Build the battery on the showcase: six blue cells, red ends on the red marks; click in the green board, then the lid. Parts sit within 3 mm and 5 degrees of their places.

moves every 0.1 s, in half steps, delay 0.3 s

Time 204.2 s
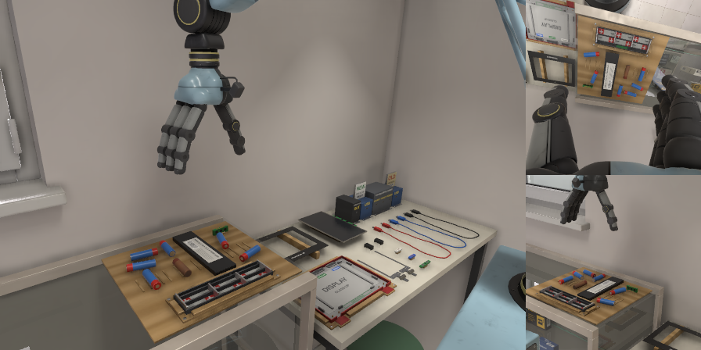C518 R472546433500600500431500428152t500408676i530590678m500590678r470590678e564433379

hold
Ri500503499r500503499
Ri500513494r500513494
Ri500520490r500520490
Ri500527483r500527483
Ri500521485r500521485
Ri500513489r500513489
Ri500507494r500507494
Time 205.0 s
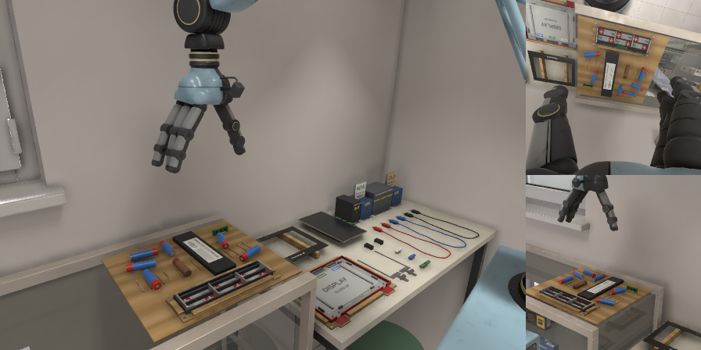C518 R472546433500600500431500428152t500407676i530610668m500590678r470610668e564433379

hold
hold
R496500500500502500500t500504500m500497500
R486500497500504500500t500507500m500493500
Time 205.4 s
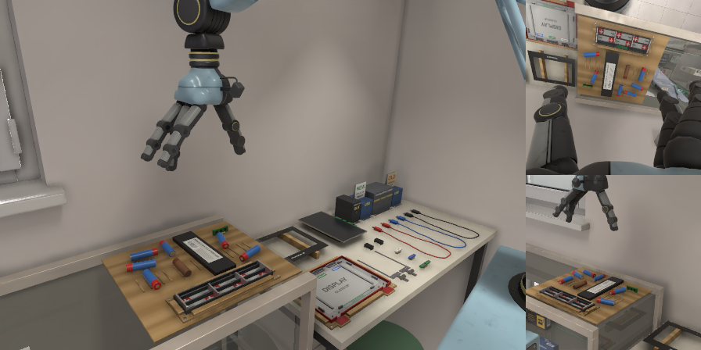C518 R472546433500600500431500428152t500407676i530625657m500590678r470625657e564433379

R464504495500510500500t500510500m500490500
R441512493498518501500t500510499m500490499
R419534491498524501500t500509499m500490499
R403560488499530503500t500508500m500490500
R395590485499532503500t500507500m500490500
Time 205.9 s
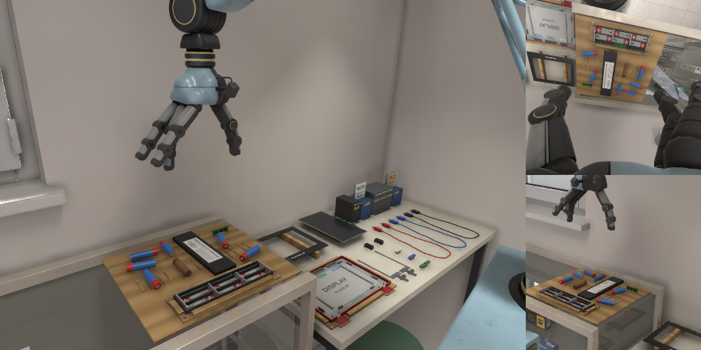C518 R467547433500600500427500431141t500416676i530625657m500581679r470625657e559435381

R394612486499532503500t500507500m500490500
R405626488499528503500t500507500m500489500
R420632488500524504500t500507500m500489500
R445622491500516504500t500508499m500489500
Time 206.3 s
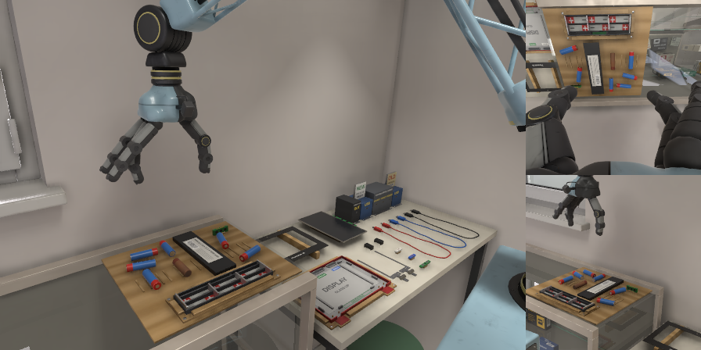C518 R447561430499600499414499448119t500426676i530625657m500568678r470625657e541447388

R470606495501510504500t500508500m500489500
R487578499t500509500m500495500
R497548499t500509500m500495500
R501522502t500509500
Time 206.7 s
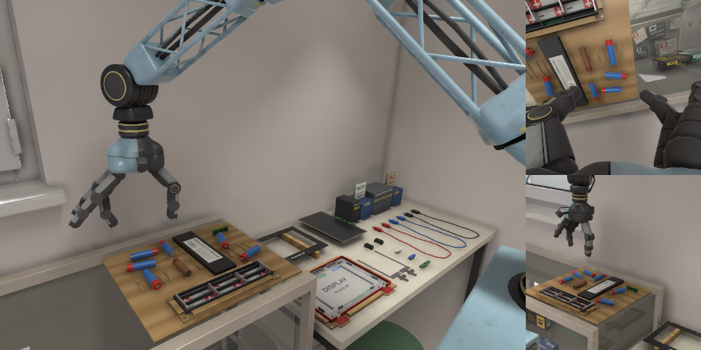C518 R432586429498600498408498462097t500434676i530625657m500555678r470625657e525461392

Rt500509500m500498500
Rt500499500i500499501m500496500r500499501
R502500499t500503500i500495504m500491499r500495504
Ri500500501m500501500r500500501
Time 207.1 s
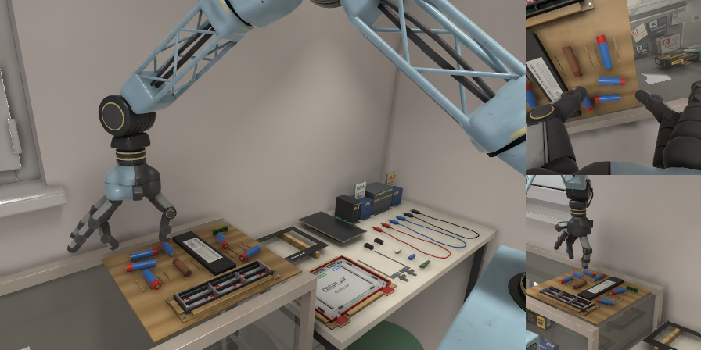C518 R431596429497600499407497463082t500444676i530625657m500549678r470625657e523464393

Rt500502500i500501499m500501500r500501499
R500500500t500503500m500505501
Rm500502500
hold
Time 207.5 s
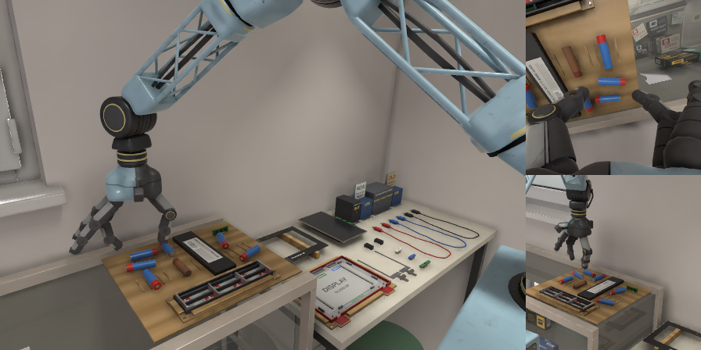C518 R431596429497600499407497463074t500446676i530622659m500544678r470622659e523464393

R501508502
R503518503
R503530503
R501536502
R500534500
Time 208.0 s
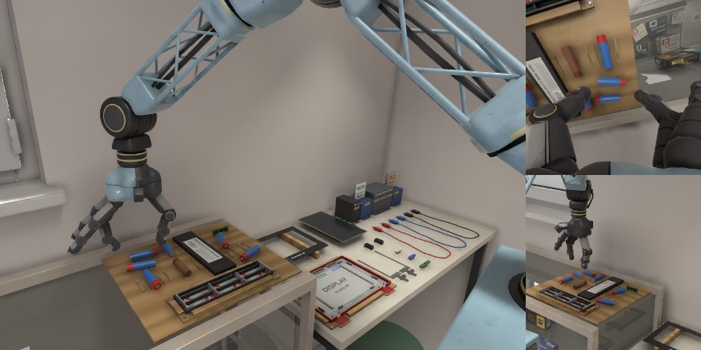C518 R431597429497600499407497463076t500449676i530624657m500548678r470624657e523464394

R500524500
R500514500
hold
R500500500
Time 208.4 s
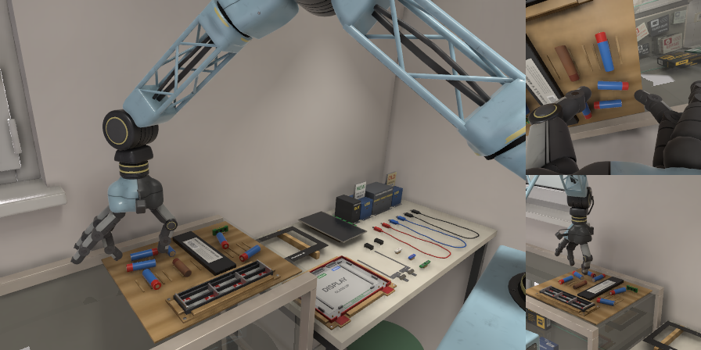C518 R431603429497600499407497463076t500449676i530624657m500548678r470624657e521467395

hold
hold
hold
hold
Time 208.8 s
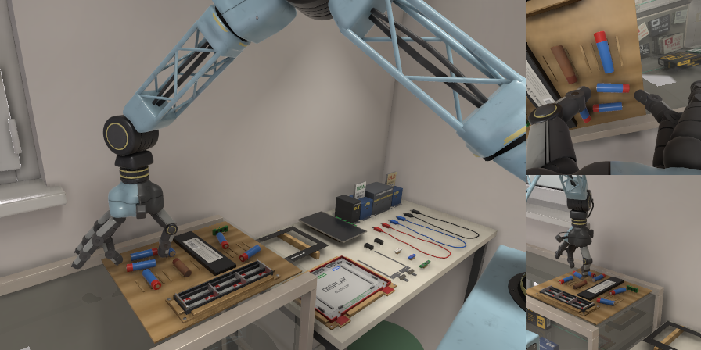C518 R431605429497600499407497463076t500449676i530624657m500548678r470624657e521468395

R500502500
R499506503
R499512503
R501512502
R502512499
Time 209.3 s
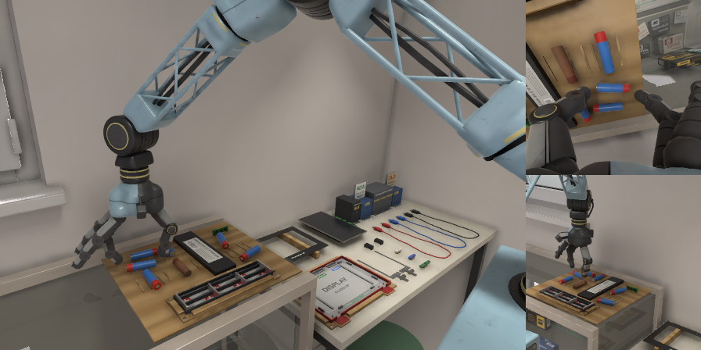C518 R431605429497600499407497463076t500449676i530624657m500548678r470624657e520468395

R502510499
R500512500
R500512500
R500512500
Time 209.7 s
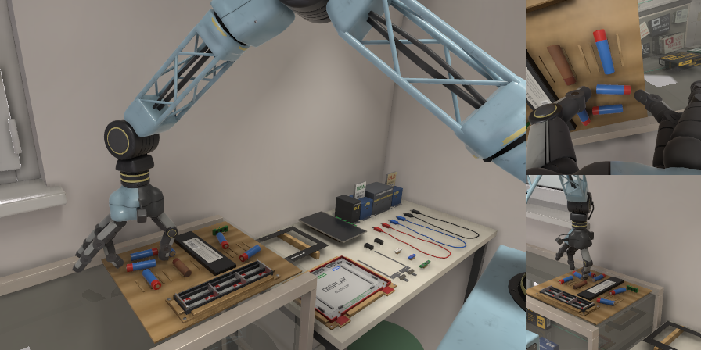C518 R431608429497600499407497463076t500449676i530624657m500548678r470624657e520469396

R500510500
hold
hold
R500500500t500501500
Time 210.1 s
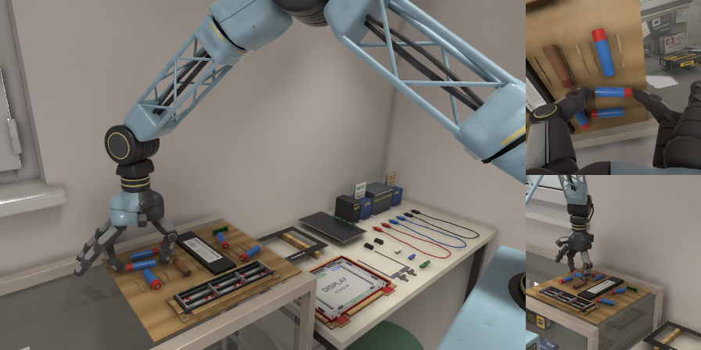C518 R431610429497600499407497463076t500449676i530624657m500548678r470624657e519471396

R500496500
hold
hold
hold
hold
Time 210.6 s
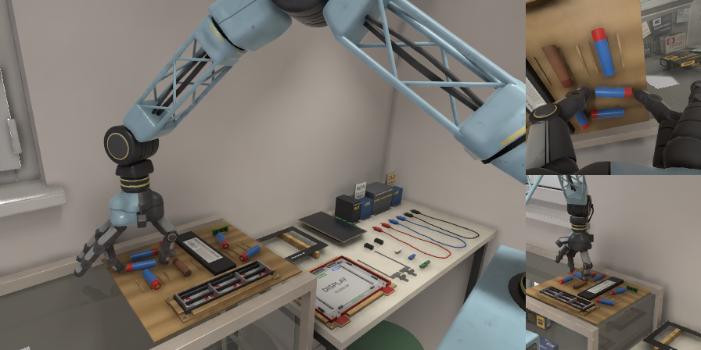C518 R431610429497600499407497463076t500449676i530624657m500548678r470624657e519470396

Rt500504500i500501499m500495500r500501499
hold
Rm500495500
Rm500495500
Rm500495500
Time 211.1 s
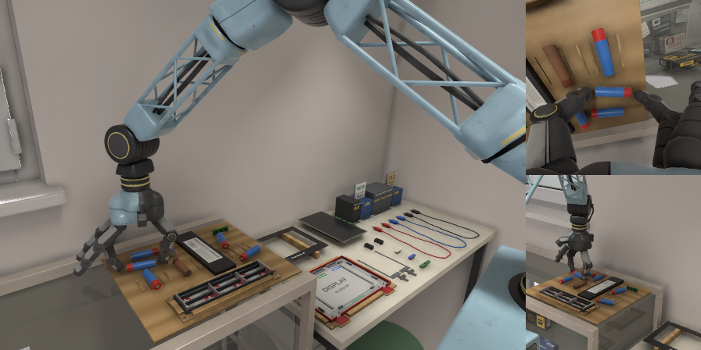C518 R431610429497600499407497463070t500452676i530625656m500545678r470625656e519470396

Rm500495500
Rm500495500
Rm500495500
hold
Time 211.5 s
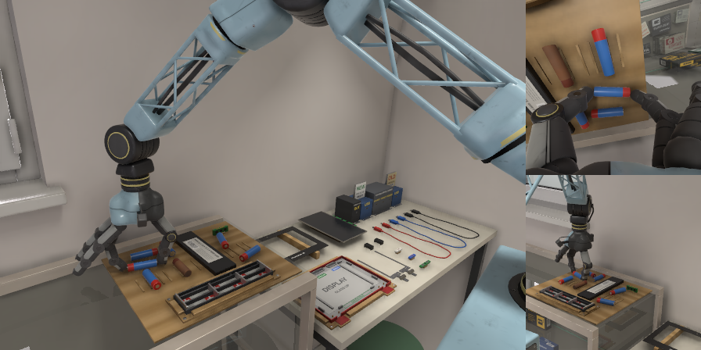C518 R431610429497600499407497463063t500453676i530625656m500539678r470625656e519470396

Rt500502499m500495500
Rm500495500
Rt500503499m500494499
R502498499t500504499m500493499
R502492499t500505500
R500482500
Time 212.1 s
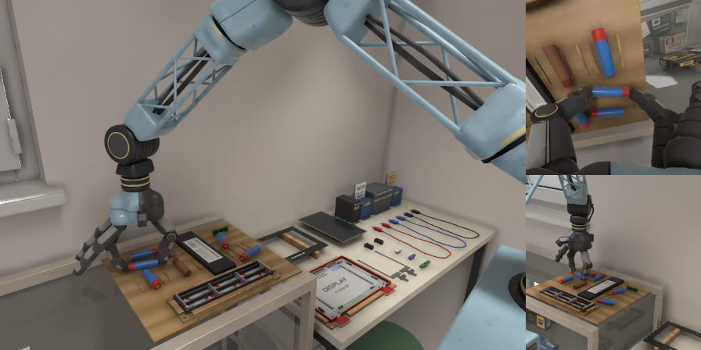C518 R431609429497600499407497463062t500452676i530625656m500537679r470625656e519470396

R504466500
R512456497500498500500
R531456490500496500500
R551466482500492500500
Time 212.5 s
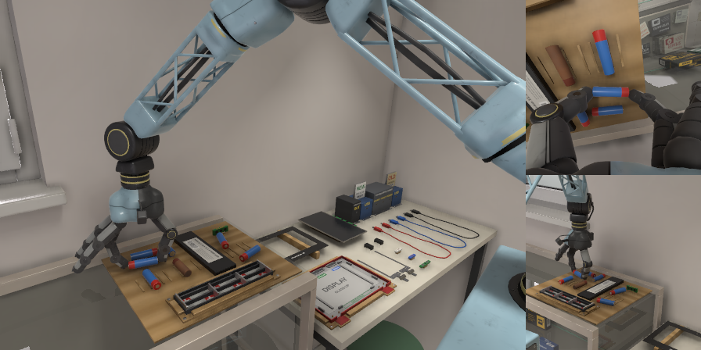C518 R432606429497600499407497463061t500453676i530625656m500537679r470625656e520468395

R578482474500486500500
R598492466499484498500
R616498461499482498500
R621498457499480498500
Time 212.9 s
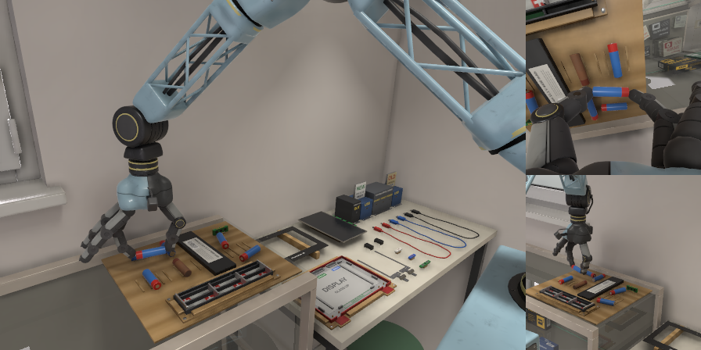C518 R441599426497600499410496457061t500453676i530625656m500537679r470625656e529459393

R621498459499480498500
R611498461499482498500
R591504469499484498500
R569508478499488498500
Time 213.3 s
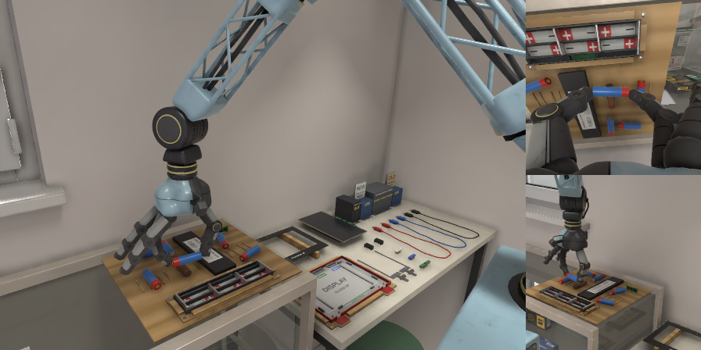C518 R465599417497600499416497445061t500453676i530625656m500537679r470625656e543447389

R542514486
R521518494497498499500
R507516497
R502512499
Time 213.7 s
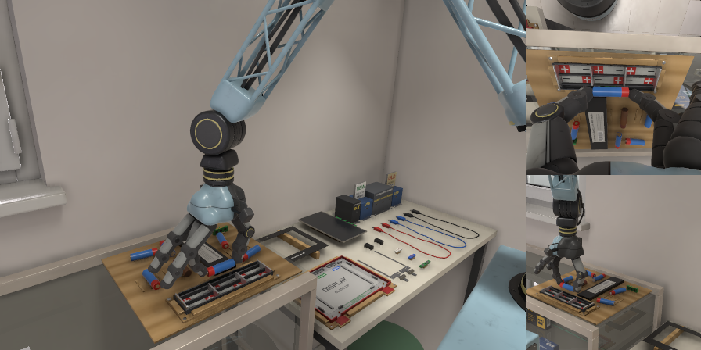C518 R480600412497600499421497438061t500453676i530625656m500537679r470625656e550441387

hold
hold
hold
hold
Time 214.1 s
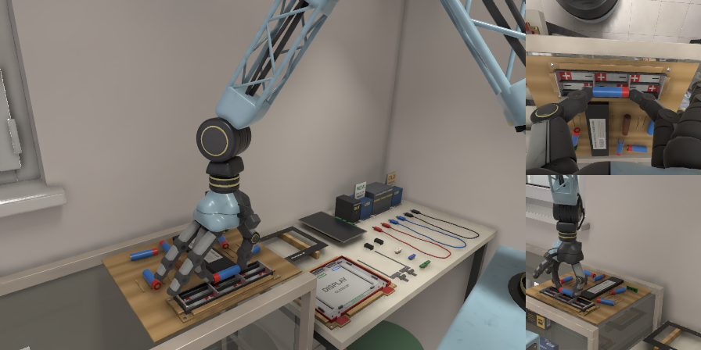C518 R481603411497600498422497438061t500453676i530625656m500537679r470625656e550442388

R498500501
hold
R497504503
R497508503499500503500
R498510501
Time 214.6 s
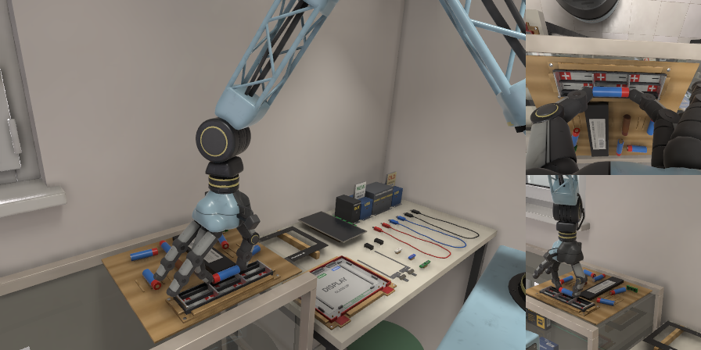C518 R481603411497600498422497438061t500453676i530625656m500537679r470625656e549443389

R500512500
R500510500
R500506500
hold
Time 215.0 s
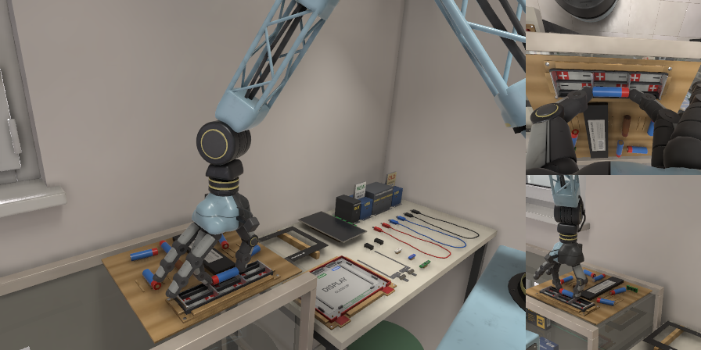C518 R481605412496600497422495438061t500453676i530625656m500537679r470625656e549443390

R500502500
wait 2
R500504500t500501500m500499500
Rt500499500m500499500
Rm500501500
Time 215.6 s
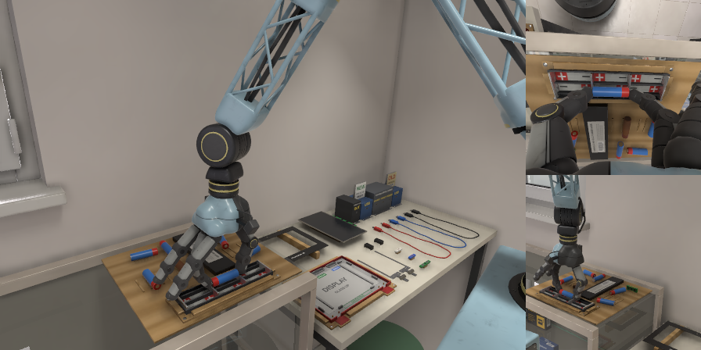C518 R481606412496600497422495438061t500453676i530625656m500537679r470625656e548444390

Rt500499500
Rt500499500m500501500
R501500502t500498500m500501500
R501492502t500495500m500505500
R500480500t500492500m500510500
R493468494t500494500
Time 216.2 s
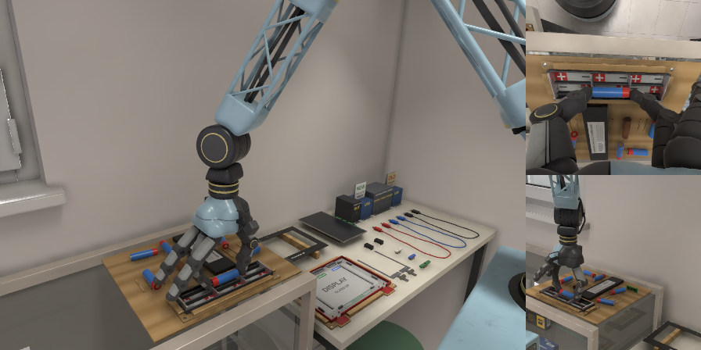C518 R481606412496600497422496438065t500451676i530625656m500539679r470625656e548444390

R486466486498500501500t500498500i500500501r500500501
R470476473t500501500m500502499
R458490465497500503500t500503500
R458498465t500504500
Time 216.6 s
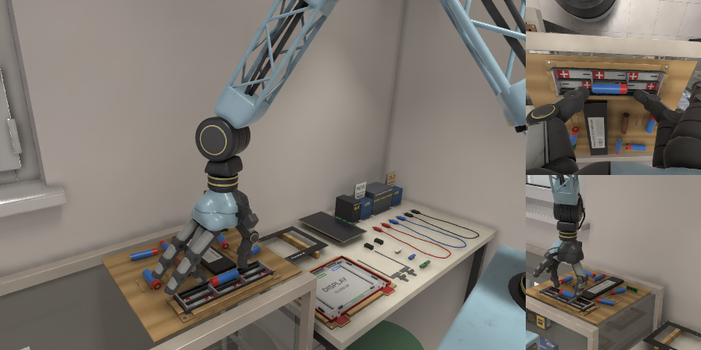C518 R479601411496600497422495438080t500445676i530625656m500548679r470625656e550442388

R469504476497500503500
R486512486
R496520495
R500524500
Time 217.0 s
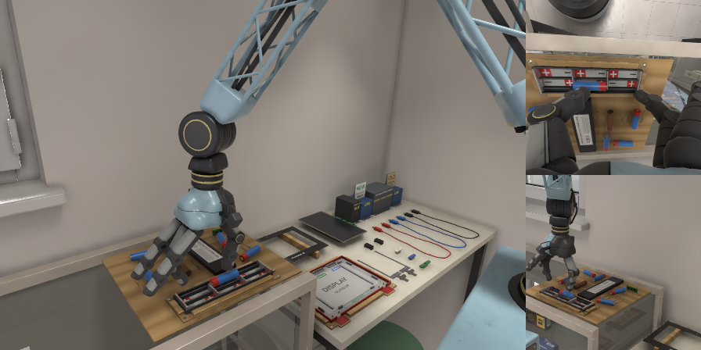C518 R472600405495600496422493438078t500447676i530625657m500548678r470625657e548442387

R500528500t500501500
R500528500
R500522500
Rt500501501
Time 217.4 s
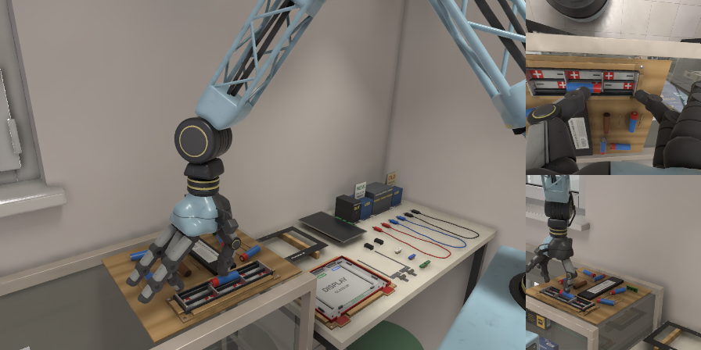C518 R471603404495600496422493438077t500448676i530625657m500548678r470625657e546444387

hold
R500518500
Rt500501502
hold
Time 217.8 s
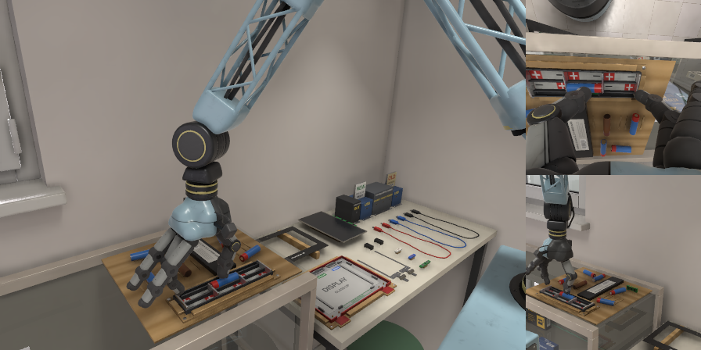C518 R471604404496600497422495438076t500449675i530625657m500548678r470625657e544445387

R500512500
R500504500
R500492500
R500482504496496506500
R493478516497486503500
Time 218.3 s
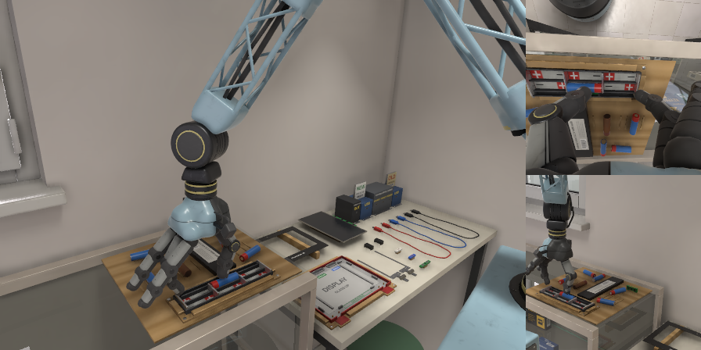C518 R471604404496600497422495438076t500449676i530625657m500548678r470625657e543445386

R483484528498474501500t500500499e504506522
R467494547500456500500
R456500564500438500500t500499499
R447500583502420499500
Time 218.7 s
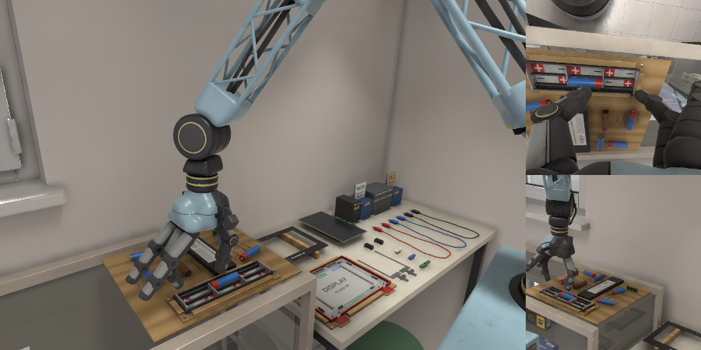C518 R469600406495600495428493431075t500450677i530625657m500548678r470625657e546445389

R440500594502410499500
R436502594503408501500
R438502593503408501500
R441500590503412501500
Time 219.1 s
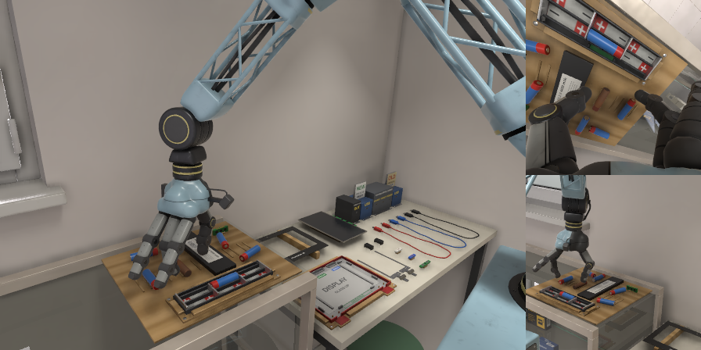C518 R459600422499600494474494404076t500449676i530625657m500548678r470625657e544454404

R445500584503418503500
R452504570503432503500
R465508554503446503500
R476514533503466501500
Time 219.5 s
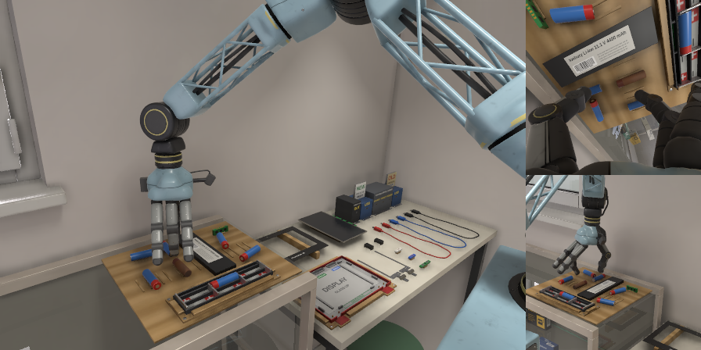C518 R447600441502600495536495407076t500449676i530625657m500548678r470625657e540469419

R487518516503482501500
R496516506
R501512502501498502500
R500508500
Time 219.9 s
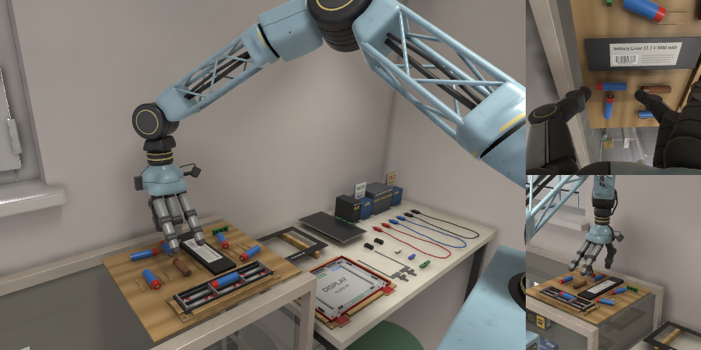C518 R442602449503600497560496420076t500449676i530625657m500548678r470625657e538477424

hold
hold
hold
hold
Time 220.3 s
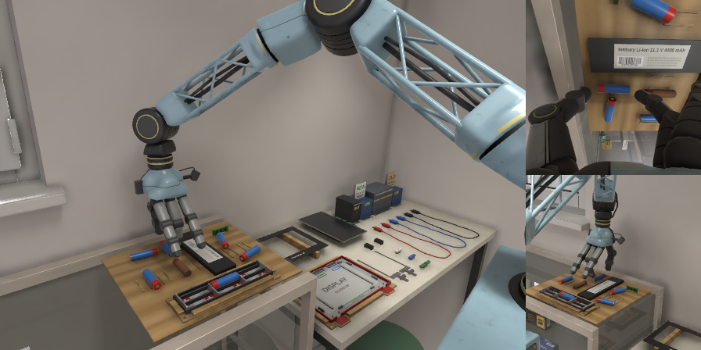C518 R441604450502600497561496421076t500449676i530625657m500548678r470625657e537479425

hold
R499500498
R500502494500502500500
R499506492500504500500
R498508494
R499510496
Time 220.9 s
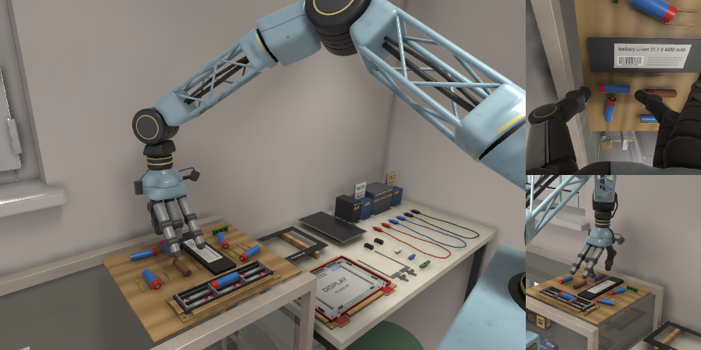C518 R441604450502600497561497421076t500449676i530625657m500548678r470625657e537478425

R500512500
R500512500
R500512500
R500512500
